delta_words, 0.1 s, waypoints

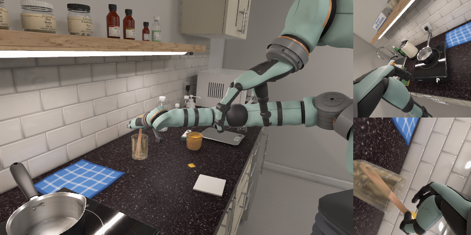R -145 344 923, 0 49 87, -100 -2 1, 14, tips 14 21 90, 15 58 91, 5 36 62. L 125 123 376, 0 100 0, 95 0 31, 81, tips 13 10 103, 18 -89 104, 3 -90 105. Camera 468, 1 30 95, 100 -5 0

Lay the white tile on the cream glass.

R right 1 up 22 near 25 open 1t500499500i500500500m500500500 L right 1 near 1 tipaway 0
